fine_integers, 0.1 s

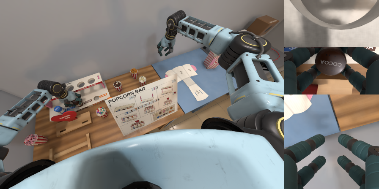R 648 -290 239, 26 -1 -97, 11 99 2, 17, tips 19 -17 131, 19 17 131, -19 17 131, -19 -17 131. L 484 377 68, 9 3 -100, 21 -98 -1, 18, tips 19 16 130, 19 -18 131, -19 -18 130, -19 16 130. Base. Head -13 62. Camera 118 -14 685, 46 -11 -88, -22 -97 0
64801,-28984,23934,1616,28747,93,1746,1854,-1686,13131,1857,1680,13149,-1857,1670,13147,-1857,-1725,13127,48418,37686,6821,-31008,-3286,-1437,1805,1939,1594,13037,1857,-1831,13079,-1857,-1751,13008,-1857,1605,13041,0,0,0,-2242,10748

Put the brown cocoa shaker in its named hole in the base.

64808,-28948,23937,1614,28745,86,1781,1854,-1718,13152,1857,1689,13144,-1857,1679,13142,-1857,-1734,13122,48434,37737,6592,-30997,-3289,-1466,297,1887,596,12700,1857,66,12338,-1857,-143,12377,-1857,-127,12305,-1,-1,-2,-2242,10748
